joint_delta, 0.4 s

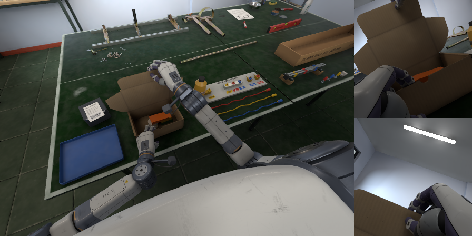R joints 9 21 -18 118 -3 -19 35, 598 -114 1059, 81 40 -43, 46 1 89, 2, tips 17 41 122, 22 60 125, 4 56 123, -12 56 122, -28 59 109. L joints 20 23 -77 109 -45 -62 95, 451 -48 819, 52 -32 -79, -83 3 -56, 49, tips 15 -15 124, 24 -79 125, 6 -79 125, -10 -40 66, -21 -39 59. Torso joints 724. Base. Camera 117 -27 1425, 53 -22 -82, -38 -93 0

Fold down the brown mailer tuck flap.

R406425551447421765452498t501518492i499483494m500498499r500499500l501498499 L500500500499500500500499t500500500i500500500m500500500r500500500l500500499
